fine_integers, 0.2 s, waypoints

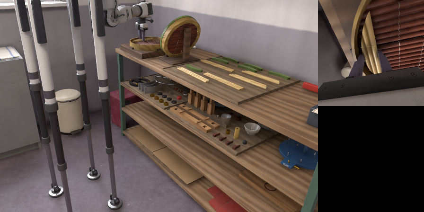R 744 458 899, 0 1 -100, -1 -100 -1, 38. Base. Camera -416 -1377 1365, 53 72 -44, 81 -58 2
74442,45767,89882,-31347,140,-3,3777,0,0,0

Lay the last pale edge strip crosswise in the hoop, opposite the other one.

74389,45851,89881,-31347,141,0,5277,25,-20,0
